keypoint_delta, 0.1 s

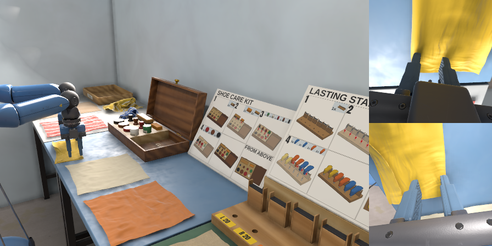R -452 526 1216, 0 100 0, 92 0 39, 32. L -527 527 1393, -1 100 0, -95 -1 -31, 32. Base. Camera 548, 0 31 95, 100 0 0

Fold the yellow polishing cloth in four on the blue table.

R500502500 L500502500 B500500500
